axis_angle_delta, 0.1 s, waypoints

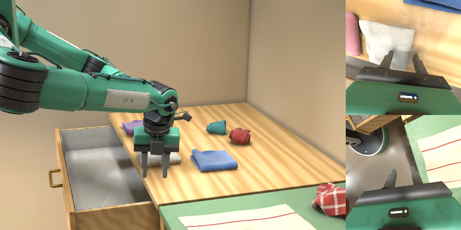R 470 -432 320, -2 17 -99, 98 -18 -5, 40. L 599 19 175, 0 22 -98, 0 -98 -22, 57. Base. Camera 203 -1596 846, 25 92 -30, 97 -26 0

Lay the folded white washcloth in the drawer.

right position: 0.0 0.0 0.0; rotation: -0.50 0.17 0.85 0.3
left position: 0.0 -0.1 -0.5; rotation: -0.04 -0.94 0.34 0.2
base: 0.0 0.0 0.0
